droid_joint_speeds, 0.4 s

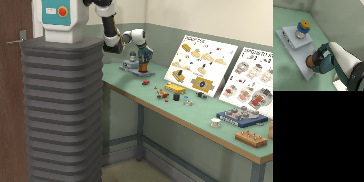R joints 33 -4 63 -14 -59 17, 629 -221 71, 2 0 -100, 97 -23 2, 49, tips 15 12 124, 24 77 125, 6 75 126, -10 43 56, -22 42 51. Torso joints 445. Base. Camera -1562 -790 569, 92 26 -29, 28 -96 3

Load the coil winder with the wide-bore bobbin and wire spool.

[0.00, 0.00, 0.07, 0.01, -0.07, -0.02, 0.24, 0.000, -0.016, 0.001, -0.003, 0.027, 0.001, 0.000, 0.031, 0.001, 0.001, -0.007, 0.020, -0.001, -0.002, 0.012, 0.000, 0.000, 0.000, 0.000]
